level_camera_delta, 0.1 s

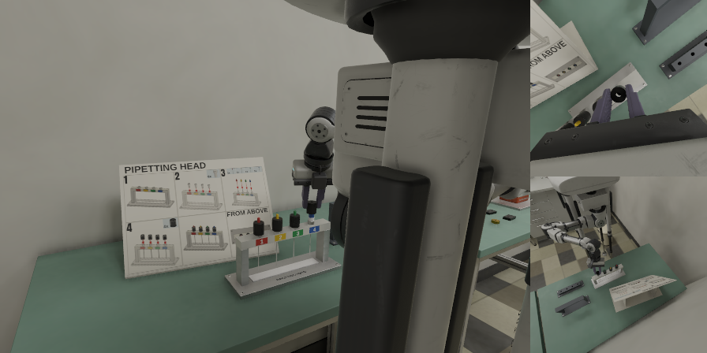R 124 265 795, -2 93 36, 100 0 6, 25. Base. Camera 449, 0 24 97, 100 -1 0

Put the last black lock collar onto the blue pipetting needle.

R500506500500500500492
